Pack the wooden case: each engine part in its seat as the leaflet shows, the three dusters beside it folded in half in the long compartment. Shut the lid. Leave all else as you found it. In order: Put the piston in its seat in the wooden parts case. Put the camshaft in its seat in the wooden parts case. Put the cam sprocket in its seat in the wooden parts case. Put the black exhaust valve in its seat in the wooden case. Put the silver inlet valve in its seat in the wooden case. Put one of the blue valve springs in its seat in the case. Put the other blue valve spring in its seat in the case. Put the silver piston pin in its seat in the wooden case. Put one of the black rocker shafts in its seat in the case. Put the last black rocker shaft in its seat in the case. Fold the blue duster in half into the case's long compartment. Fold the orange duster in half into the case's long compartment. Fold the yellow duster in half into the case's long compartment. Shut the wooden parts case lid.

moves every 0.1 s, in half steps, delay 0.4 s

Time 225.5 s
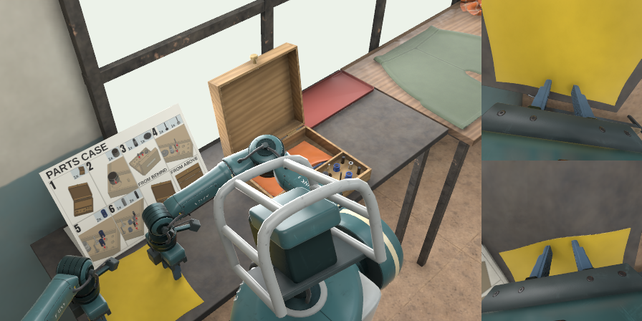C544 R442776433500600500565500424039e508705464 L400776397499600500565500424040e394700325

R500506500500500500491 L500506500500500500491
hold
L500506500
L498506500500500500497
hold
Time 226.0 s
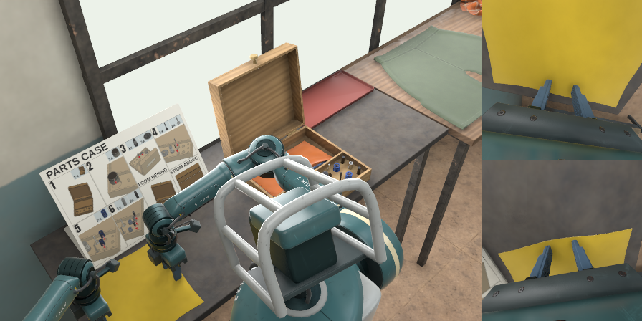C544 R442777433500600501565500424039e507705464 L400777397499600500565500424040e394701326

hold
R500506500500500500490 L498504500500500500490
hold
L500506500
hold
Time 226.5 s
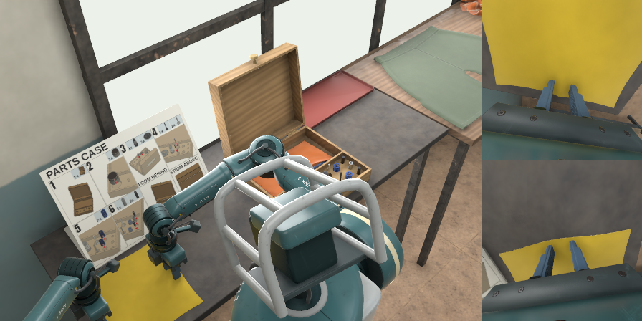C544 R442776433500600501565501424031e507705464 L401778397499600500565500424030e394701326

R500506502500500500490 L500506500500500500490
R500506502500500500490
R500506500500500500497 L500506498
hold
hold
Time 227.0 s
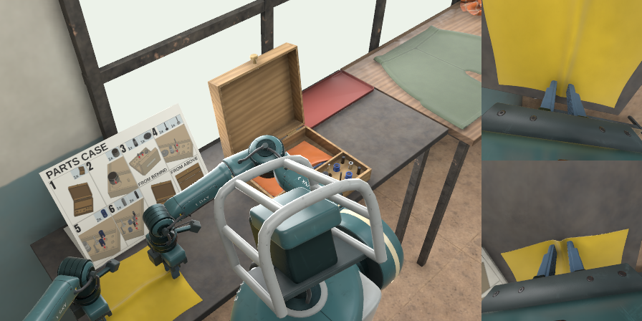C544 R442776433500600501565501424022e507705464 L400777397499600500565501424021e394701326

hold
R500506502500498500494 L500506498500500498494
R500506502500498500494 L500506498500500498494
hold
hold
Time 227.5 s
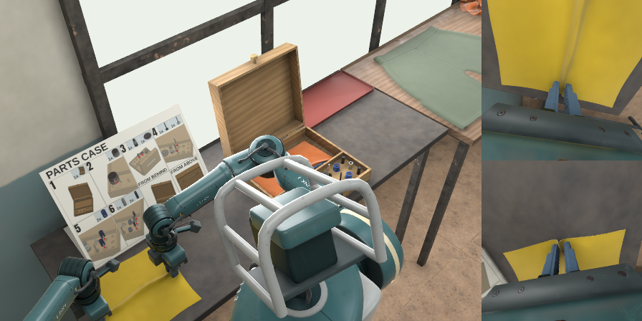C544 R442776433500600501565501424011e508705464 L400777397499600500565501424012e394701326

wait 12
R500508502
hold
R500506502
L500508498
hold
L500506498
L500506498498500500500
hold
hold
hold
hold
hold
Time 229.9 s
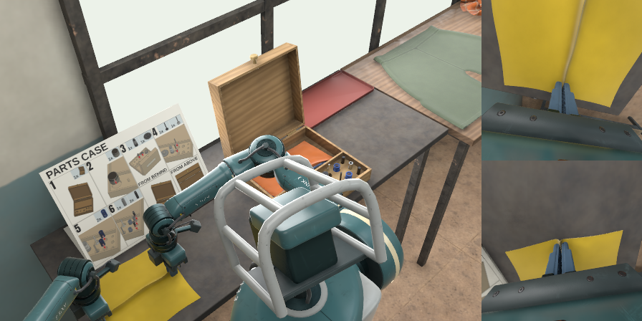C544 R442776433499600500565501424003e508705465 L400777397499600500565501424003e394701326

hold
hold
hold
hold
R500508502
hold
R500506502 L500508498
hold
L500506498
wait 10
L500508498
hold
R500508502 L500506498
hold
R500506502
hold
hold
hold
hold
hold
hold
hold
R500500502 L500500498
R500492502 L500492498
R500476500 L500476500
R500458500 L500458500
R500448500 L500446500
R500442500500502498500 L500440500
R500440502 L500440500
R500438500 L500440498
R500440500 L500438498
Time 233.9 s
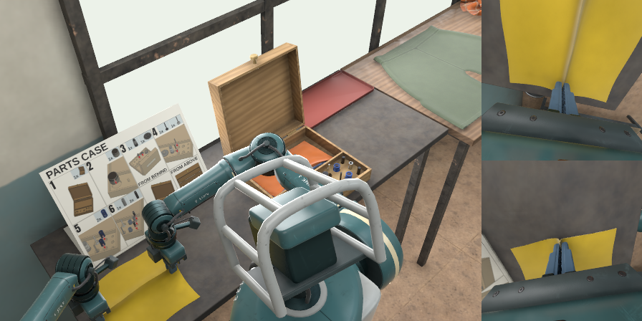C544 R442772433500600501565501424003e508703465 L401773397500600500565500424003e394700325

R498438500 L500438500e508474497
R500438502 L498438500e508474501
R500442502 L500440500e508476501
R503446504 L503444504
R508450509 L505448507500502498500
